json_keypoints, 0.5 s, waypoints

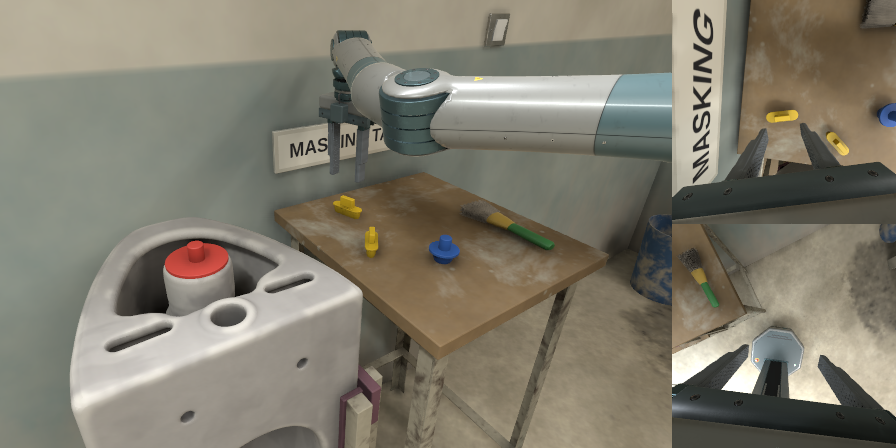R 362 -17 322, 0 0 -100, 0 -100 0, 128. L 576 706 112, 0 0 -100, -64 -77 0, 59. Base. Camera -358 769 476, 88 -4 -47, -3 -100 2
{"right": {"points": [362.7, -16.9, 442.0, 362.5, 56.8, 321.9, 362.4, -91.2, 322.1]}, "left": {"points": [576.0, 706.0, 231.7, 551.0, 675.1, 111.7, 602.0, 736.0, 111.7]}, "base": [0.0, 0.0, 0.000]}

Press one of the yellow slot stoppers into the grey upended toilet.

{"right": {"points": [362.0, -16.5, 442.1, 361.7, 57.2, 321.9, 361.7, -90.8, 322.3]}, "left": {"points": [585.7, 700.1, 202.9, 560.1, 669.6, 83.0, 613.0, 729.0, 82.9]}, "base": [0.0, -0.1, 0.000]}
